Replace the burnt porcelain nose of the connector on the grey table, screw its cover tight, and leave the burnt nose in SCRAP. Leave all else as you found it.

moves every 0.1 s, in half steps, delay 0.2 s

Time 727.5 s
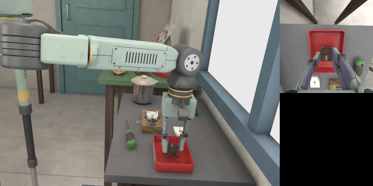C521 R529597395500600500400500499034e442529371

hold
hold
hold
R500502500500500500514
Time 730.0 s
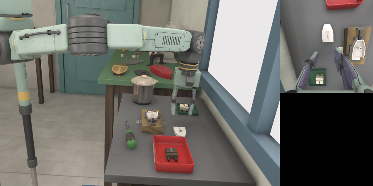C521 R545591453499600500400499507048e472526401

R531506613
R526506600501502498500
R521510575501502498500
R514512549
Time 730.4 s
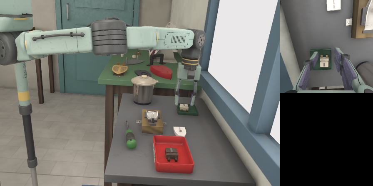C521 R551592477500600500400500509048e481528420

R508510524
hold
hold
hold
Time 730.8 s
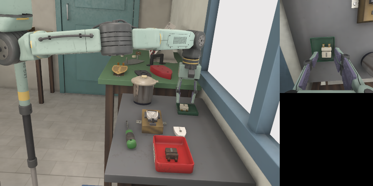C521 R553594483500600500401500510048e483530426

R500500500
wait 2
R500506500
R500512500
R500520500
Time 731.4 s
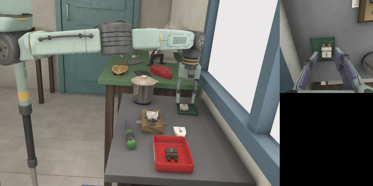C521 R553595483500600500401500510048e483530426

R498524499500498500500
R498524499
R500518500
hold
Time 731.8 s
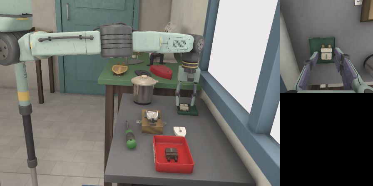C521 R553598483500600500400500509048e483532426

hold
R500500500
hold
R500500500500500500483
hold
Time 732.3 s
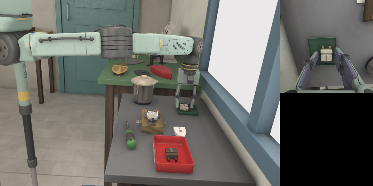C521 R553600483500600500400500509048e483533426

R500500500
hold
hold
hold
